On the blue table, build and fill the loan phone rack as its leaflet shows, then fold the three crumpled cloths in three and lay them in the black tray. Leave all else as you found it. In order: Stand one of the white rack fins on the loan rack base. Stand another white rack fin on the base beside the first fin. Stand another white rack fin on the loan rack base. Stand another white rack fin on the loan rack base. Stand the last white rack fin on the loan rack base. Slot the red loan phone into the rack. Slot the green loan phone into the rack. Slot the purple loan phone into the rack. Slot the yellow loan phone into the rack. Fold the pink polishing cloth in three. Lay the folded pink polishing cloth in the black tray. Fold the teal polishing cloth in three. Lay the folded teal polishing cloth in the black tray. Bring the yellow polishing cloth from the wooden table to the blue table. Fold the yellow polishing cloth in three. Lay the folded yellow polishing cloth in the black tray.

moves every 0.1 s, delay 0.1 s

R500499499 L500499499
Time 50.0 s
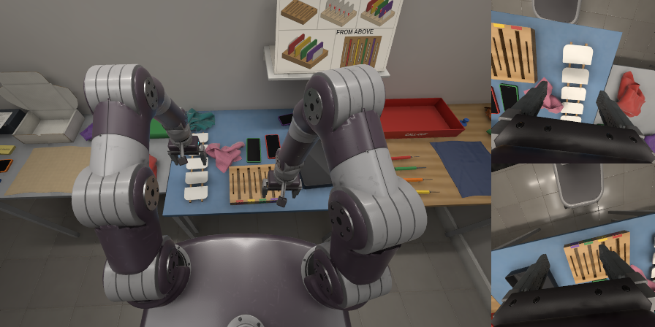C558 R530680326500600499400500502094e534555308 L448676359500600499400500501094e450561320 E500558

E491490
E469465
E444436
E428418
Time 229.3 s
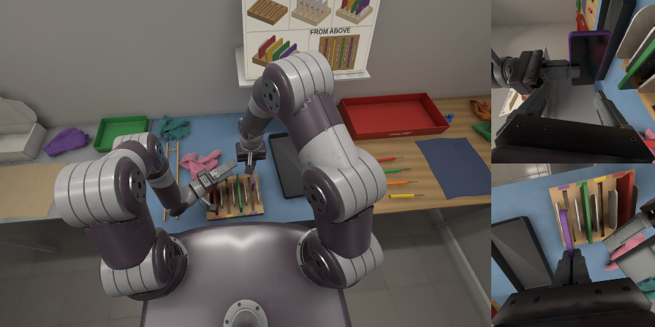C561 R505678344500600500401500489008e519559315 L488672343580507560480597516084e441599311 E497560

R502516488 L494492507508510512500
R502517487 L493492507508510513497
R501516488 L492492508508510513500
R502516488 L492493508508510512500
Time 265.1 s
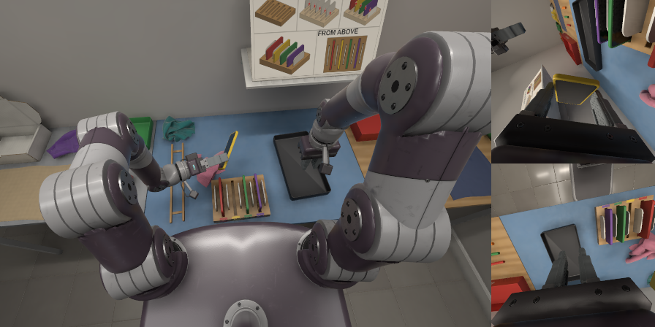C561 R547650330501600500401501490023e546536288 L480667348587518546463585537071e432587313 E497560

R463507513500499501500 L497506489493491489500
R463507512 L497506489493491488500
R462507512 L498506490493492488500
R462506513 L498506490493492489500
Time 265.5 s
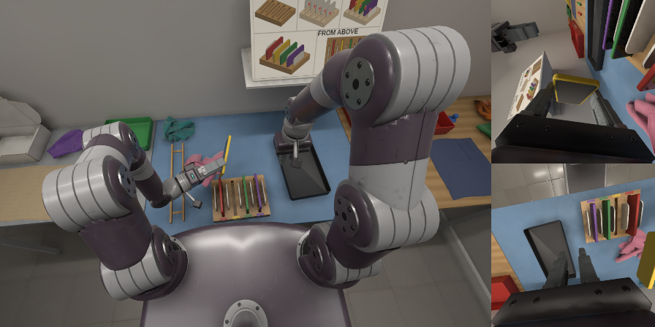C561 R531653336501600500401501489023e539539295 L479670344582509556475594522071e430595313 E497560

R463506513 L497506489493491489500
R463507512 L497506489493491489500
R462507512 L497506490493492489500
R463506512e489506507 L499505491494492489500e503516496
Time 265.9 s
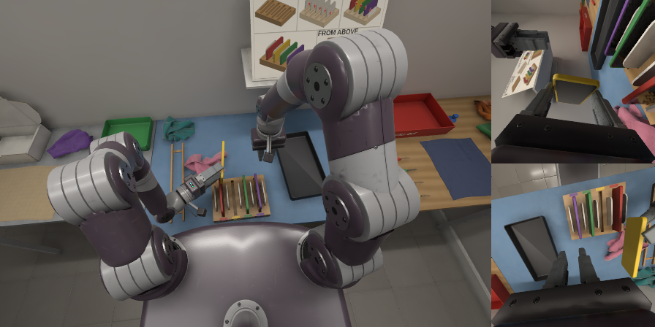C561 R515656343501600500401501489023e531544302 L477673340575503566489599508071e429603312 E497560

R464506510e479511511 L503505492495493491500
R465506505 L512503495496496494500
R466505501 L519501499498498497500
R468505499 L519499500
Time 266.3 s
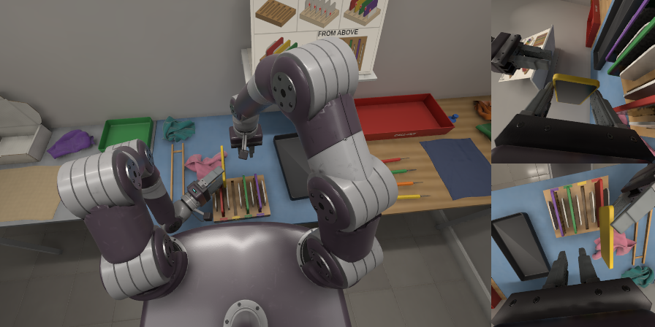C561 R499660347501600500401501489023e522549306 L480676337569500572500600500071e433609312 E497560

R470504498 L514498500
R476502497 L507498499
R483501498
R492500499 L501499499
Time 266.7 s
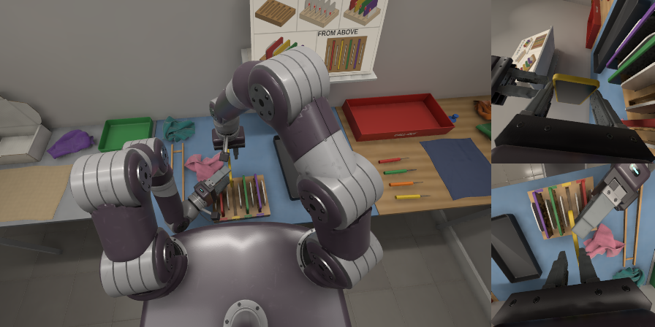C561 R487661346501600500401501489023e514553307 L485676337569500573500600500071e441610314 E497560

hold
R501499499
hold
hold
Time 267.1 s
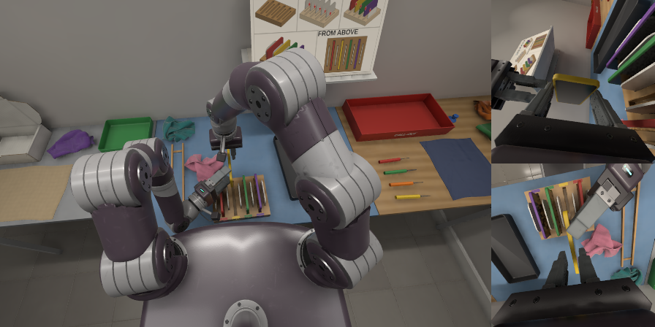C561 R486662346501600500401501489023e513553307 L485676338569500572500600500071e441610314 E497560

hold
R501503499
R501508499
R501512500
R501514499500499500495
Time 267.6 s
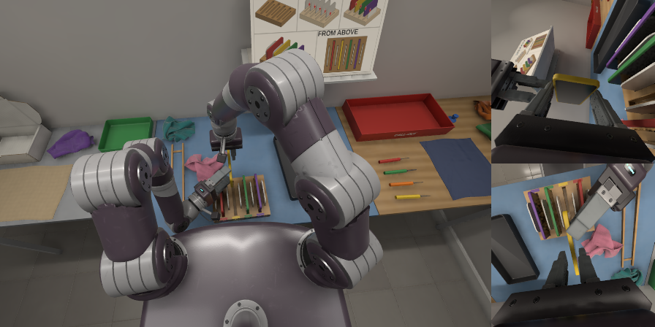C561 R486663346500600500401500489023e513554308 L485676338569500572500600500071e441610314 E497560

R501515499
R501515499500500500494
R501512499
R501508499
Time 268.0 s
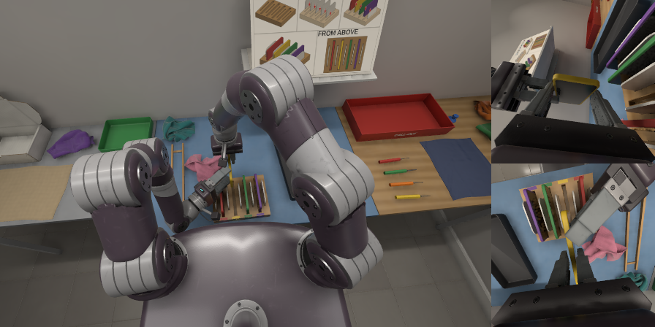C561 R486670346501600500401501488017e511558311 L485676338569500572500600500071e442610314 E497560

R501504499
hold
hold
hold
R501499499500500500483
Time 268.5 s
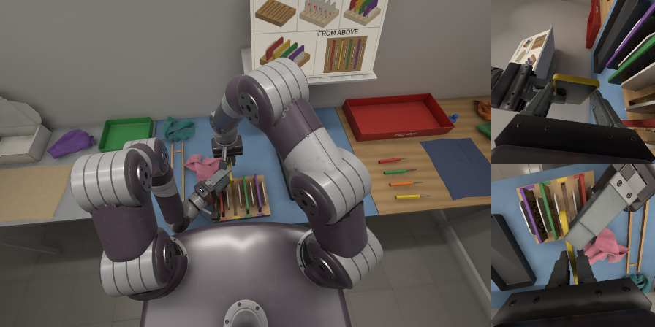C561 R486673346501600500401501488017e510560312 L485676338569500572500600500071e441610314 E497560

hold
hold
hold
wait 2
L501499499500500500513
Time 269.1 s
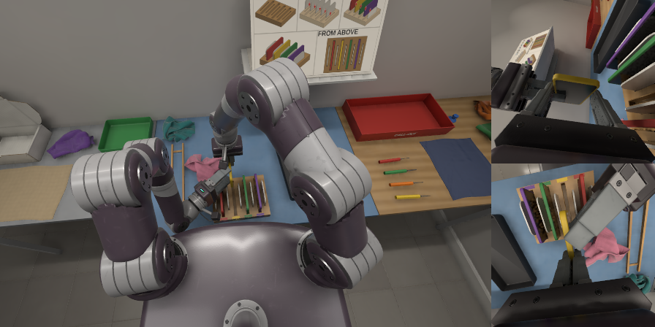C561 R486673346501600500401501488008e510560312 L485676338569500573500600500071e442610314 E497560

hold
hold
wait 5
L501500499
hold
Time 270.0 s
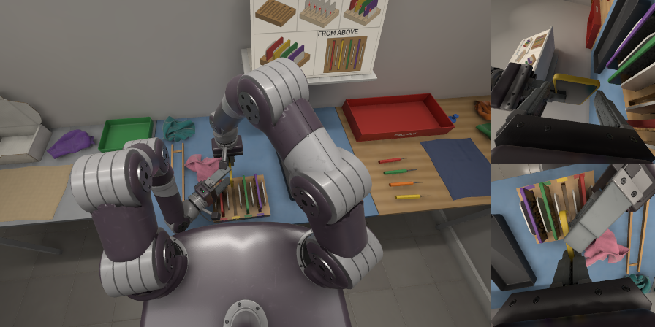C561 R486673346501600500401501488008e510560312 L485676338569500573500600500084e442610314 E497560

hold
hold
L496499499
L491499498
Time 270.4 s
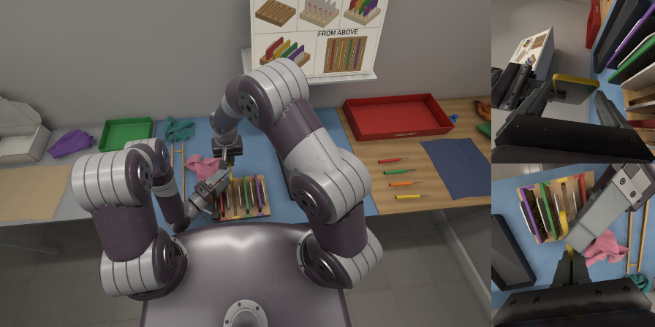C561 R486673346501600500401501488008e510560312 L485676338569500573500600500084e442610314 E497560

L484499497
L478500497
L477500499500500504500
R501500498 L479500501499501508497
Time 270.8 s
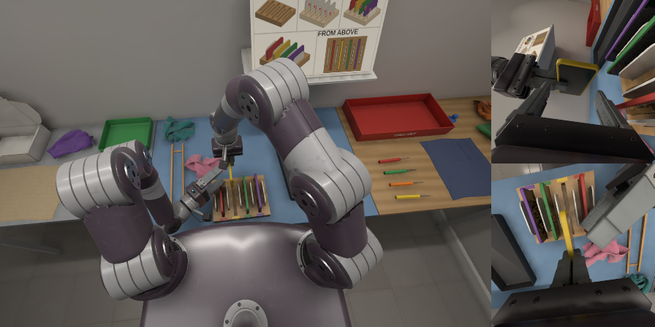C561 R486673346501600500401501488008e510560312 L477676337569501573499600500084e432610312 E497560

R502505494 L484500505499501512500
R502509491 L487502509498501515500
R503513488 L488502510498501517500
R503515486 L488501510498501518496
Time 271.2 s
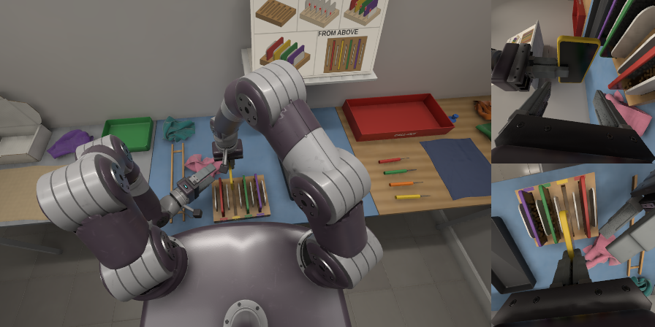C561 R487676344501600500401501488008e509561312 L470677340568515571480598498081e424602309 E497560

R502516486 L487501509497501517500
R503516486 L487501509497502517500
R503516486 L487501510498501517500
R503515486 L487501510498501518496
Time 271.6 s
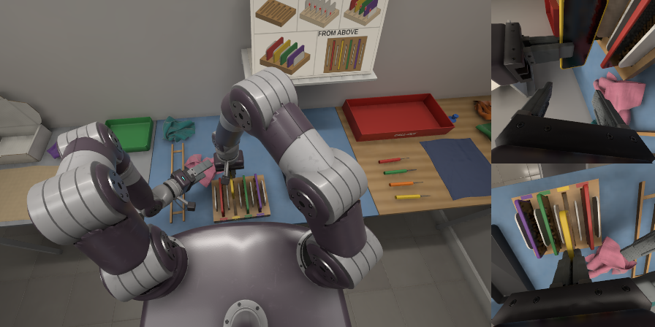C561 R487684338501600500401501488008e507564312 L464678345563535569455589495077e424590308 E497560

R503515486 L487501509497501518500
R503516486 L487500509498501517500
R503516486 L486500510498501517500
R503515487 L486501510497501517496
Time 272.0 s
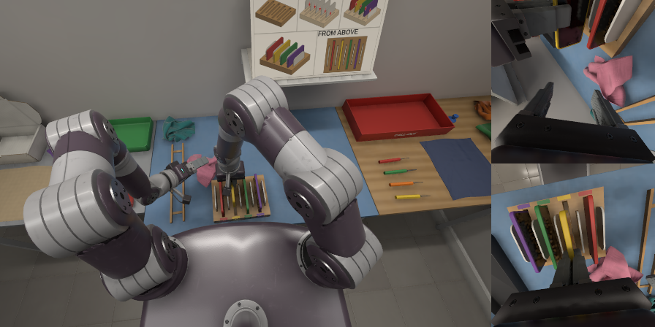C561 R488691332501600500401501488008e504568312 L457679349553553567433574494073e428580306 E497560

R502510490 L486501509497501517500
R502506493 L486500509498502517500
R502503496 L485499510498501518500
R501500498 L485500510498501518496
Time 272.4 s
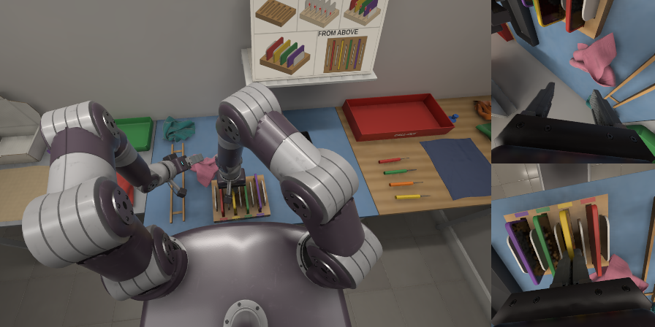C561 R489696329501600500401501488008e502572313 L450680354539567564416554494069e432573305 E497560

Re500499501 L486500509498501517500e513493493
L485499509498501517500
L485499510498501518500
L485499510497501518496
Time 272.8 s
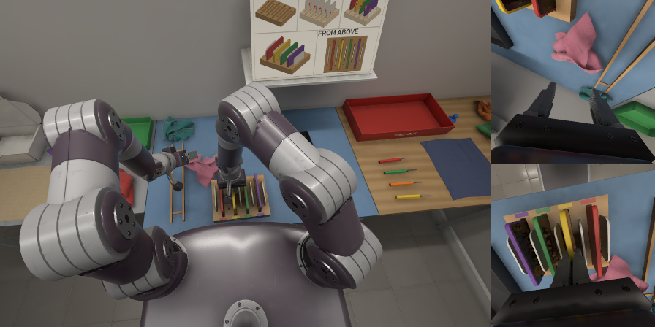C561 R489696329501600500401501488008e502572313 L443680359521576561405530494065e437569302 E497560

L485498509497501517500
L486498508498501516500
L489498506499500513500
L493498504499500509500
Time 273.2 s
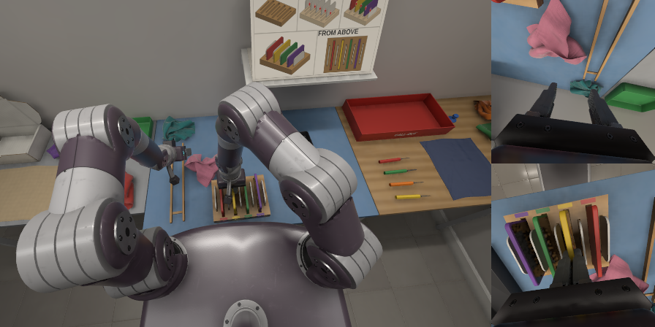C561 R489696329501600500401501488008e502572313 L437680363502581558400506496061e442569300 E497560

hold
hold
hold
hold
R502500500
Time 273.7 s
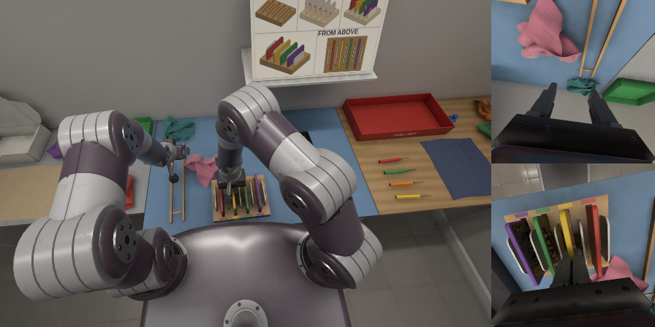C561 R489696329501600500401501488008e502572313 L435679364498582557400500496061e443571298 E497560

R502501500
R501502500
R501503500
R501503499
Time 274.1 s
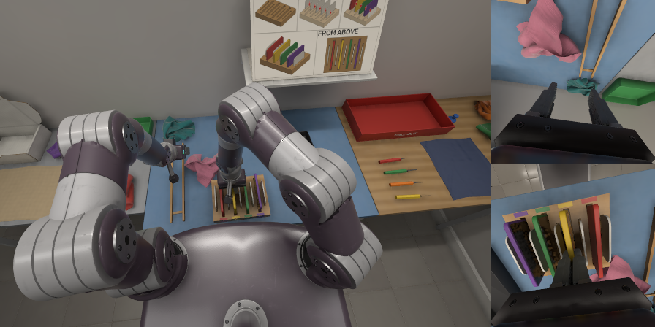C561 R489697329501600500401501488008e501573313 L435679364498582557400500496061e443571298 E497560

R501503499
R500503499
R500503499
R501503499
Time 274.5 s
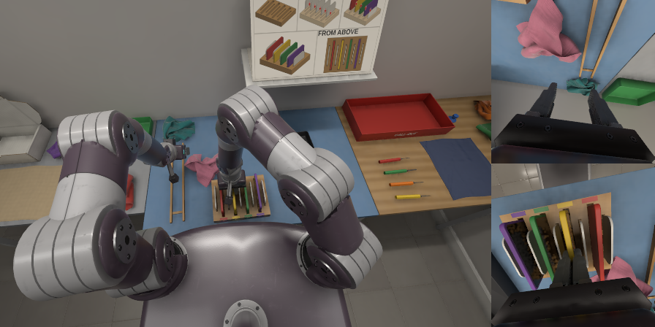C561 R489699329501600500401501488008e501574314 L435679364498582557400501496061e443571298 E497560

R501503499
R501503499
R501503499
R501502499
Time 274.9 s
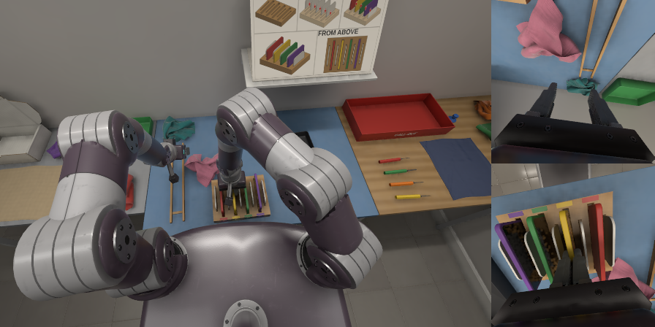C561 R489701329501600500401501488008e500576314 L435679364498582557400501496061e443571298 E497560

R501502499
R501503499
R501503499
R501502499
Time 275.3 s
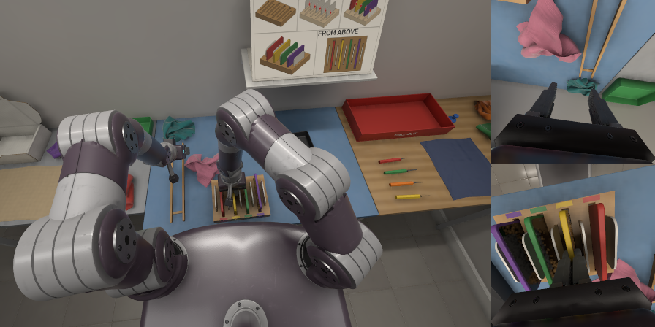C561 R489702329501600500401501488008e500578315 L435679364498582557400501496061e443571298 E497560

R501499499
hold
hold
hold
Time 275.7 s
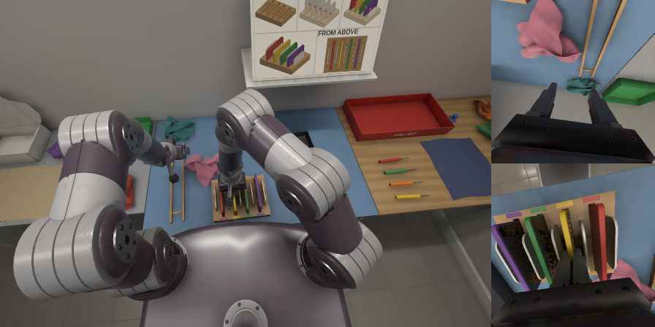C561 R489702329501600500401501488008e500578315 L435679364498582557400501496061e443571298 E497560

hold
hold
R501499500500500501510
R501499500500500501506
hold
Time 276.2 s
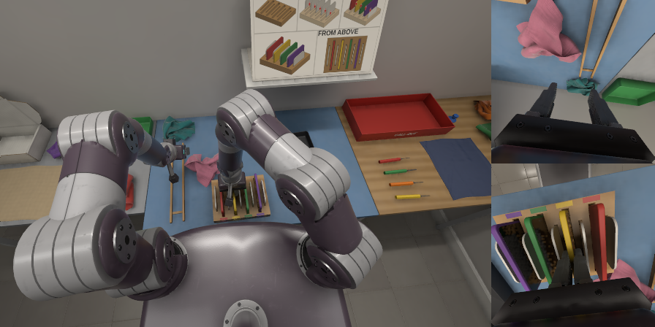C561 R489702329500600500401500488019e500578315 L435679364498582557400501496061e443571298 E497560

hold
hold
hold
R501494499
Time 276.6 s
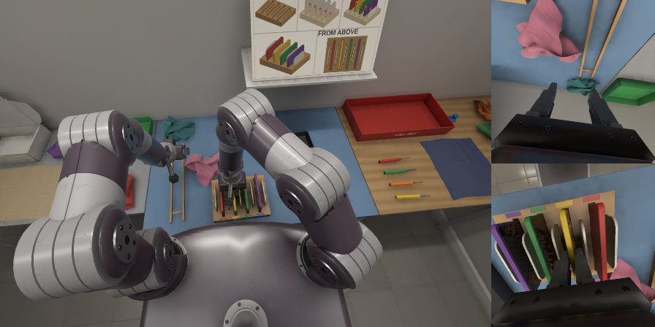C561 R489702329500600500401500488014e500578315 L435679364498582557400501496061e443571298 E497560

R501488499
R501481499
R503474499
R510469499
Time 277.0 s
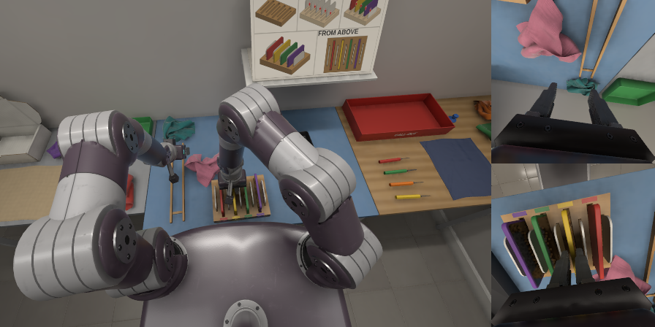C561 R489696329500600500401500488014e502573314 L435679364498582557400501496061e443571298 E497560

R519467500
R528465501
R536466503500501499508
R543473504
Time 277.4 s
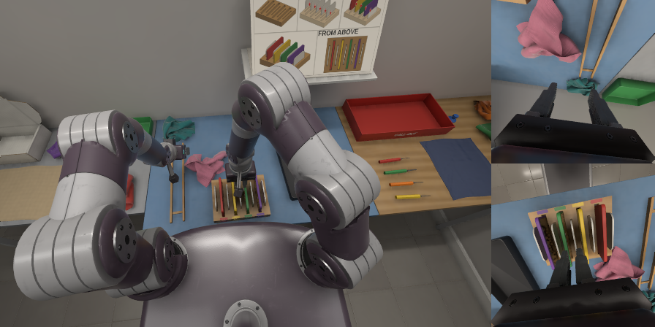C561 R498682329499600500401499488014e511560310 L435679364498582557400501496061e443571298 E497560

R547480506500500499515
R550484507
R551486508500500500508
R552487507
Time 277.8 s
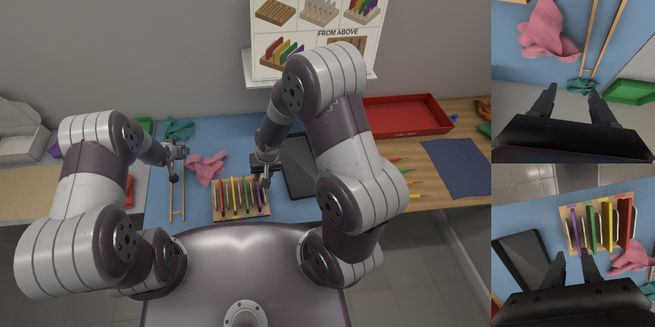C561 R518673332499600500401499489039e526551308 L435679364498582557400501496061e443571298 E497560

R552487507500500499508
R551487507
R549487508500500499503
R539490506
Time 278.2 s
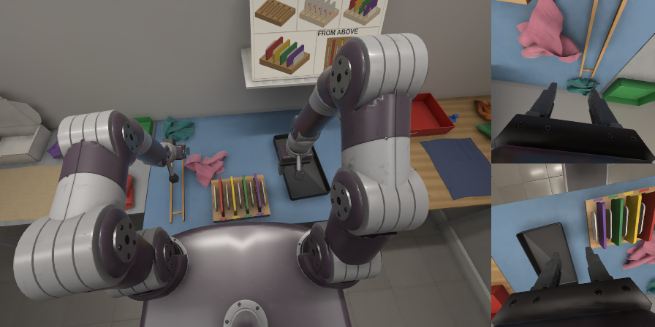C561 R540667335498600500401498489050e541547307 L435679364498582558400501496061e443571298 E497560

R526493504
R514496502
hold
hold
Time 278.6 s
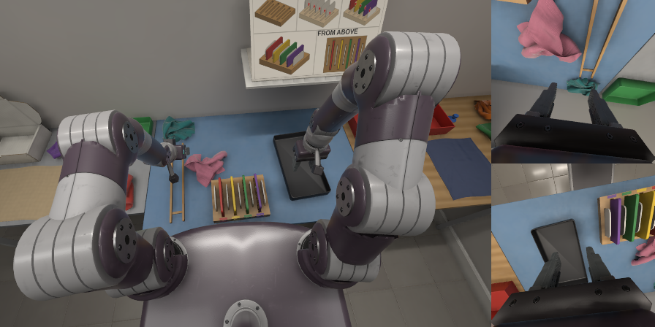C561 R549665337498600500401498489050e548545305 L435679364498582557400500496061e443571298 E497560

hold
hold
E502500
E516496
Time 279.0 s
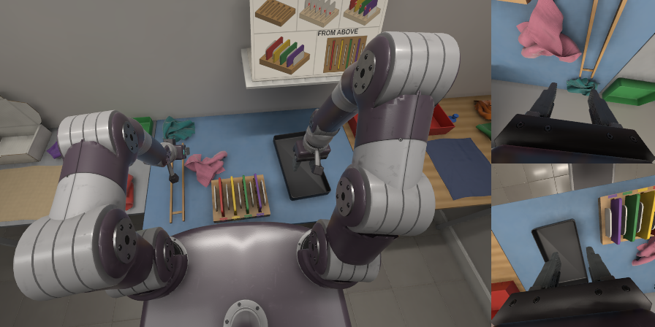C561 R549665337499600500401499489050e548546305 L435679364498582557400500496061e443571298 E497560

E542489
E575480
E606472
E629466
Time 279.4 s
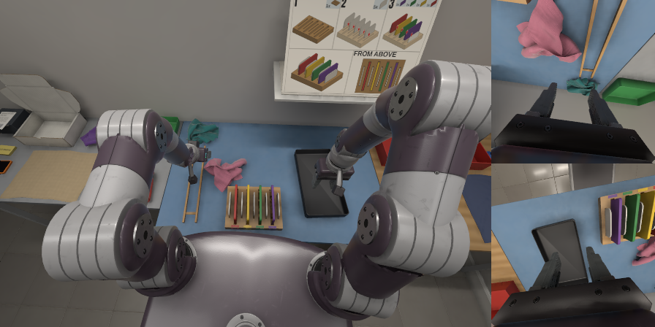C558 R570666324499600500400499509050e562547293 L464680373510582557401500516061e458572307 E509557

E642463
E643463
E632466
E609472
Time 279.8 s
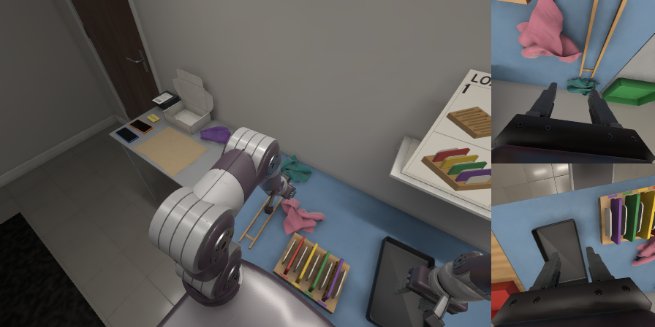C548 R610669265499600501423499564050e586550244 L551684366540582541428500569061e508575315 E544548

E577480
hold
hold
hold
